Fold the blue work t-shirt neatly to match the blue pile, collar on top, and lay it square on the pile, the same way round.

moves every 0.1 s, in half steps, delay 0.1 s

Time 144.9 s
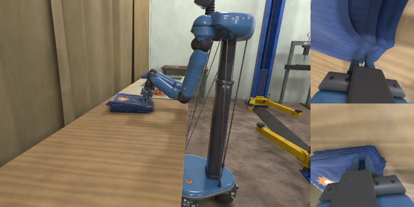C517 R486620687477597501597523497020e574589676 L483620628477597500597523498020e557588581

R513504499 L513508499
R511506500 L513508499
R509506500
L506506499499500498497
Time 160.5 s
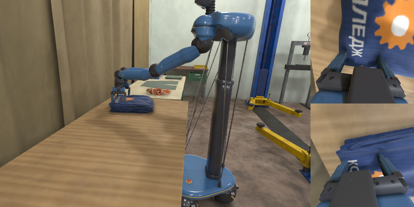C517 R433618680493600500600507498090e516552677 L431619634494600501600506498089e505546600

R497482499500500504500 L497486499500500504500
R498472501 L500476500500500504500
R501468502500500504500 L503470501501500506500
R502466499501500506500 L504466500501500506500
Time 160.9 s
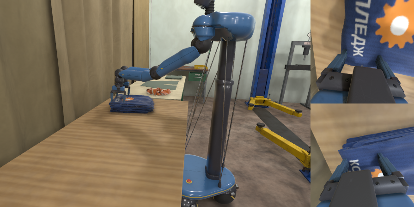C517 R432615680491600500600509498090e517554676 L430616634491600501600509498089e507550599

R506468499500500504500 L505466498498500505500
R505468502500500504500 L505466496498500505500
R507466506501500506500 L506466495501500506500
R510468507501498506500 L509466491501500506500
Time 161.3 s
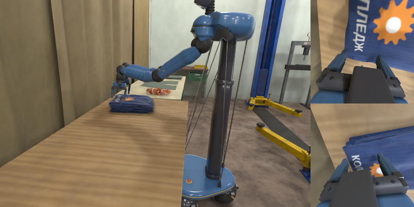C517 R433607680487599500599513498090e520557677 L431608634487599500599513498089e510555598

R512466508501498506500 L515466489501500506500
R516464511499500507500 L518464486499500507500
R521464513499500507500 L519464485499498507500
R519466513501500506500 L519464485499498507500
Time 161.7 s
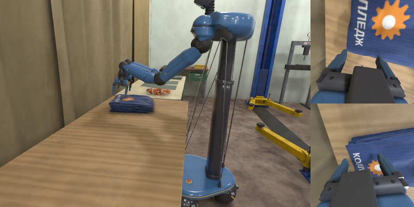C517 R435599682481598500598519498090e524562677 L434600631481598501598519498089e515560597

R516474511501500506500 L516472486500500509500
R512482508501500506500 L509480491500500509500
R506490504500500504500 L506492495
L502498499500500500500
